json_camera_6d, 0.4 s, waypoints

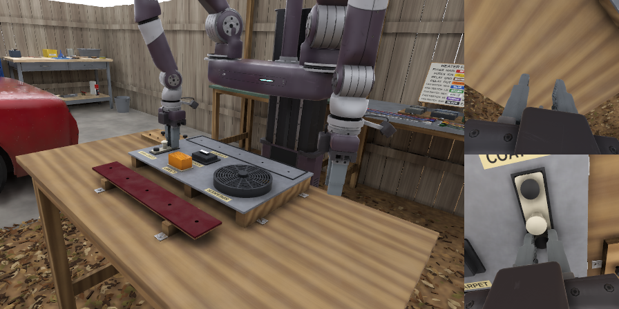R -211 -40 1059, -4 94 35, -73 -27 63, 18. L 222 67 654, -5 94 34, 19 -33 92, 35. Base. Camera 413, 5 -94 -35
{"right": {"position": [-0.211, -0.040, 1.059], "rotation": [-0.679, 0.230, -0.697, -0.733, -0.269, 0.625], "gripper": 0.018}, "left": {"position": [0.222, 0.067, 0.654], "rotation": [-0.980, -0.110, 0.165, 0.193, -0.330, 0.924], "gripper": 0.035}, "base": [0.000, 0.000, 0.000]}

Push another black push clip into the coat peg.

{"right": {"position": [-0.210, -0.041, 1.057], "rotation": [-0.679, 0.232, -0.696, -0.733, -0.268, 0.626], "gripper": 0.058}, "left": {"position": [0.222, 0.067, 0.653], "rotation": [-0.980, -0.109, 0.166, 0.193, -0.330, 0.924], "gripper": 0.035}, "base": [0.000, 0.000, 0.000]}
